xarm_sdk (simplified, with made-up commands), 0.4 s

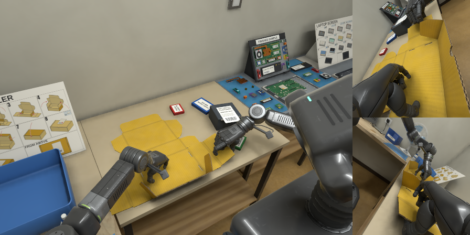R 448 -178 810, 0 34 -94, 1 94 34, 35, tips 16 13 110, 15 81 111, 6 43 75, -10 40 66, -21 39 60. L 492 91 793, 2 -2 -100, -50 87 -3, 42, tips 13 -9 119, 15 -89 122, 6 -44 74, -10 -40 66, -22 -39 60. Base. Camera -29 321 1566, 66 -38 -65, -48 -88 2
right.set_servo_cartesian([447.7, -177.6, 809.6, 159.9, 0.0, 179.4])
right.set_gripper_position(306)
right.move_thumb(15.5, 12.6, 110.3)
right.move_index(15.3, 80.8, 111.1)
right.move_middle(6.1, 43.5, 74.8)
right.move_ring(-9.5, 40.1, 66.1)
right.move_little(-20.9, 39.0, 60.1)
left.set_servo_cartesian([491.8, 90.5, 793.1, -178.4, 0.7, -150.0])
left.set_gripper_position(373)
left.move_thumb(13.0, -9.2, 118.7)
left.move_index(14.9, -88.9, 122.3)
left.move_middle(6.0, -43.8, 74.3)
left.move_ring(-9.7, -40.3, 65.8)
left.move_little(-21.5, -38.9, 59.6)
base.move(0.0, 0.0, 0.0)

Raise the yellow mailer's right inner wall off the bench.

right.set_servo_cartesian([467.5, -148.0, 861.9, 151.8, -0.2, 179.3])
right.set_gripper_position(307)
right.move_thumb(14.7, 12.3, 110.4)
right.move_index(15.2, 80.8, 111.1)
right.move_middle(6.1, 42.7, 74.3)
right.move_ring(-9.5, 40.1, 65.9)
right.move_little(-21.4, 39.0, 60.2)
left.set_servo_cartesian([488.7, 94.1, 773.2, -179.7, 0.1, -150.4])
left.set_gripper_position(240)
left.move_thumb(11.0, -11.1, 118.6)
left.move_index(15.8, -79.9, 123.3)
left.move_middle(6.0, -43.8, 74.4)
left.move_ring(-9.7, -40.1, 66.5)
left.move_little(-21.0, -39.0, 59.9)
base.move(0.0, 0.2, 0.0)
